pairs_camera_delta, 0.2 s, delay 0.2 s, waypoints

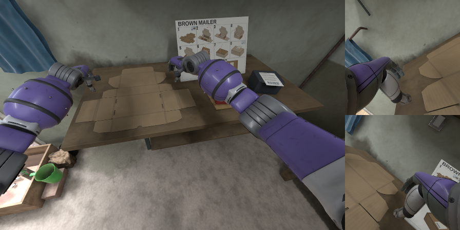R 5 -214 680, -18 34 92, -41 -88 25, 56, tips 15 11 124, 21 82 125, 4 82 125, -12 83 122. L -391 -155 628, -14 34 93, 33 90 -27, 56, tips 15 -11 124, 21 -83 126, 4 -83 125, -12 -83 122. Base. Camera 1246, 0 -67 -74

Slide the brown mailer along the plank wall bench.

R: position x=-1 y=+15 z=+16 rotation rx=-0.3 ry=-0.2 rz=+0.3 grip=+1 thumb thumb_x=+0 thumb_y=+0 thumb_z=+0 index index_x=+0 index_y=+1 index_z=+0 ring ring_x=+0 ring_y=+1 ring_z=+0 | L: position x=-1 y=+13 z=+16 rotation rx=-0.3 ry=+0.1 rz=+0.3 grip=-1 thumb thumb_x=+0 thumb_y=+0 thumb_z=+0 index index_x=+0 index_y=+0 index_z=+0 middle middle_x=+0 middle_y=+0 middle_z=+0 ring ring_x=+0 ring_y=+0 ring_z=+0 | base forward=+0 left=+0 turn_left=+0.0
